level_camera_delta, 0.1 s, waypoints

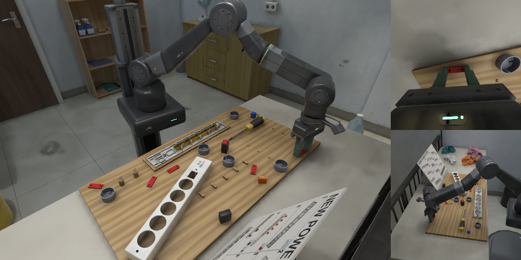R 354 529 604, -1 100 0, -84 -1 -54, 41. Base. Camera 556, -2 58 82, 100 3 0

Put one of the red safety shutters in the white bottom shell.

R497483501500499500490 B500500500
